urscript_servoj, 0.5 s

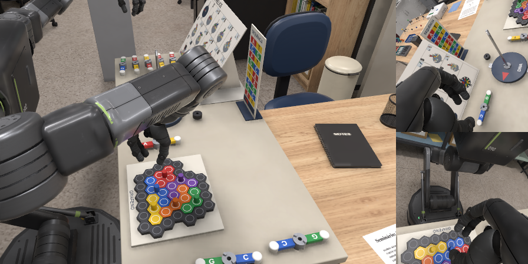R joints 135 52 -122 97 -37 99 81, 385 -270 184, -3 -12 -99, -77 64 -6, 27, tips 15 25 124, 24 67 126, 6 68 125, -10 41 66, -21 39 59. L joints 91 77 -39 112 108 -94 -1, 387 328 284, 0 0 -100, -75 66 0, 27, tips 15 -26 124, 24 -68 125, 6 -68 125, -10 -40 66, -22 -39 59. Torso joints 201. Base. Camera 376 -760 647, 17 75 -64, 98 -21 0
servoj([2.3486, 0.9100, -2.1221, 1.6850, -0.6453, 1.7300, 1.4162]) # right
rq_move(183) # right
set_thumb([0.015, 0.025, 0.124]) # right
set_index([0.024, 0.067, 0.126]) # right
set_middle([0.006, 0.068, 0.125]) # right
set_ring([-0.010, 0.041, 0.066]) # right
set_little([-0.021, 0.039, 0.059]) # right
servoj([1.5810, 1.3518, -0.6825, 1.9577, 1.8901, -1.6350, -0.0138]) # left
rq_move(182) # left
set_thumb([0.015, -0.026, 0.124]) # left
set_index([0.024, -0.068, 0.125]) # left
set_middle([0.006, -0.068, 0.125]) # left
set_ring([-0.010, -0.040, 0.066]) # left
set_little([-0.022, -0.039, 0.059]) # left
set_torso([0.201])
set_base([0.000, 0.000, 0.0000])

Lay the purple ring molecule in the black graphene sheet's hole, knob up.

halt
